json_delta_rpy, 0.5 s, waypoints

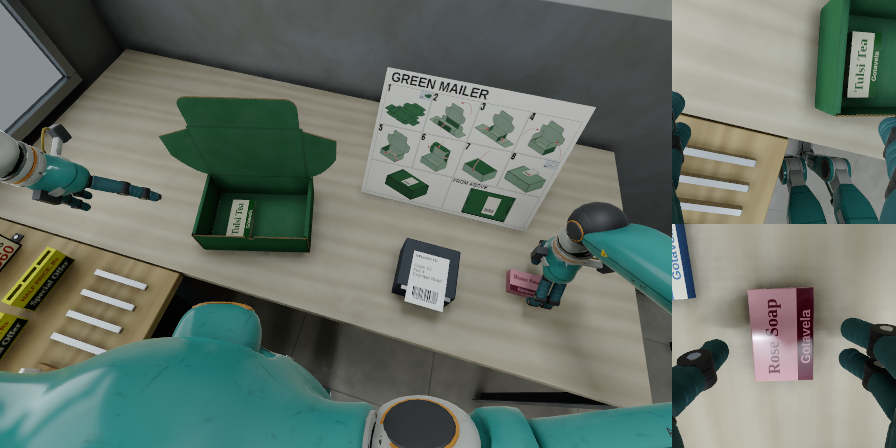R 347 -573 54, -3 -17 -99, -98 19 -1, 76, tips 0 -47 145, 12 46 147, -12 47 147. L 389 275 200, 28 -17 -95, 3 -98 18, 126, tips 0 75 145, 12 -74 147, -12 -74 147. Base. Camera 99 -154 706, 47 3 -88, 8 -100 1

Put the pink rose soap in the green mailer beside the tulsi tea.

{"right": {"position": {"x": 1.3, "y": -2.0, "z": -35.4}, "rotation": {"roll": 0.1, "pitch": 0.0, "yaw": -0.4}, "thumb": {"thumb_x": 0.0, "thumb_y": -0.2, "thumb_z": 0.0}, "index": {"index_x": 0.0, "index_y": 0.3, "index_z": 0.0}, "middle": {"middle_x": 0.0, "middle_y": 0.1, "middle_z": -0.4}}, "left": {"position": {"x": -0.1, "y": -0.2, "z": -0.1}, "thumb": {"thumb_x": 0.0, "thumb_y": -0.1, "thumb_z": 0.0}, "index": {"index_x": 0.0, "index_y": 0.7, "index_z": 0.3}, "middle": {"middle_x": 0.0, "middle_y": 0.1, "middle_z": 0.1}}}
